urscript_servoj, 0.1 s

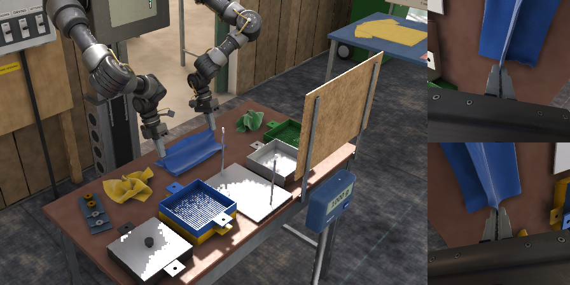R joints 68 12 -125 107 -59 -53 93, 398 -124 70, 36 0 -93, 93 0 36, 2. L joints 67 17 -124 109 -55 -54 87, 400 149 71, 36 0 -93, -93 0 -36, 2. Torso joints 927. Base. Camera 1512 -998 1049, -58 60 -55, 72 70 1
servoj([1.1873, 0.2069, -2.1820, 1.8656, -1.0225, -0.9177, 1.6287]) # right
rq_move(251) # right
servoj([1.1761, 0.3021, -2.1654, 1.8983, -0.9645, -0.9450, 1.5207]) # left
rq_move(251) # left
set_torso([0.927])
set_base([0.000, 0.000, 0.0000])

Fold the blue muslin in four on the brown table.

servoj([1.1204, 0.2034, -2.1849, 1.8501, -1.0226, -1.0370, 1.6341]) # right
rq_move(255) # right
servoj([1.1225, 0.2978, -2.1913, 1.8886, -0.9204, -1.0604, 1.5082]) # left
rq_move(254) # left
set_base([0.000, 0.000, -0.0005])
